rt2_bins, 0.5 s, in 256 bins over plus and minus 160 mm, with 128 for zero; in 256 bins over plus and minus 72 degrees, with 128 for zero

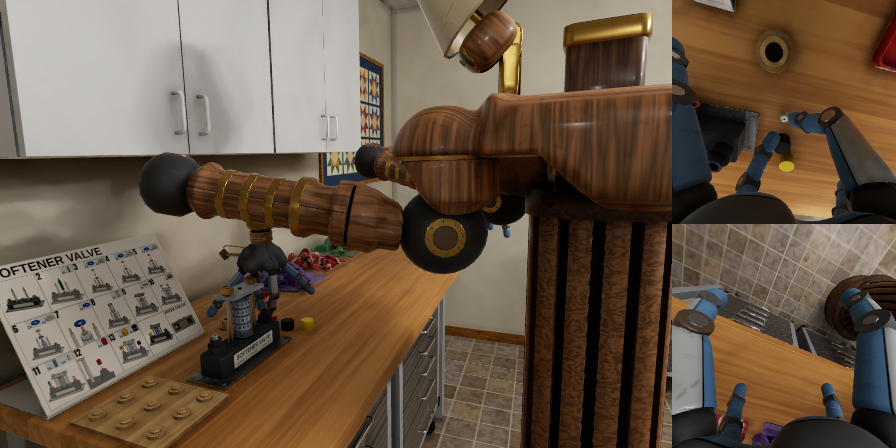R 247 -723 1133, 0 0 -100, 25 97 0, 195, tips 0 -110 179, 109 0 179, 0 109 179, -109 0 179. L 649 -27 1008, 0 0 -100, 90 -45 0, 26, tips 0 23 179, 146 0 157, 0 -23 179, -146 0 157. Base. Camera -104 876 1411, 50 -85 -15, -87 -50 -3

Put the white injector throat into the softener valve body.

0 128 128 128 128 128 128 0 128 128 128 128 128 128 128 128 128 128 128 128 128 127 105 128 128 128 240 128 123 128 128 128 128 128 133 128 128 128 128 128 128 128
